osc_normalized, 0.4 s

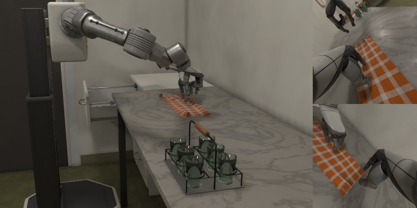R 618 -264 922, 0 0 -100, 96 29 0, 17, tips 15 27 134, 16 74 136, 7 47 80, -11 43 71. L 648 -56 838, 0 0 -100, 0 100 0, 25, tips 14 -22 134, 17 -79 135, 7 -47 80, -11 -44 71. Base. Camera 22 -1833 1319, 24 93 -26, 97 -25 0

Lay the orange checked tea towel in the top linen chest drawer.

[0.000, 0.000, 0.000, 0.000, 0.000, 0.000, 0.66, 0.000, 0.000, 0.000, 0.000, 0.000, 0.000, 0.000, 0.000, 0.000, 0.000, 0.000, 0.000, -0.007, -0.006, -0.098, -0.008, -0.009, 0.000, 0.52, 0.000, 0.000, 0.000, 0.000, 0.000, 0.000, 0.000, 0.000, 0.000, 0.000, 0.000, 0.000, 0.000, 0.000, 0.000]
